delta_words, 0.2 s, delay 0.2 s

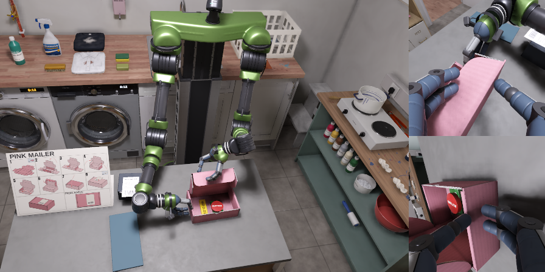R 45 1285 806, 73 66 14, -65 75 -14, 14, tips 0 -16 145, 12 14 147, -12 15 146. L 110 1142 906, -54 64 -54, -69 4 73, 46, tips 0 32 145, 12 -31 147, -12 -32 147. Base. Camera 1354, 7 70 71, 100 -9 0

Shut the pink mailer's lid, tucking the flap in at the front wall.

R down 9 away 1 tipleft 1 close 13t500514495i500500500m500500501 L right 9 down 13 near 40 tipaway 6 ccw 4 tipleft 4 close 1t500500500i500500499m500502500 B500500500
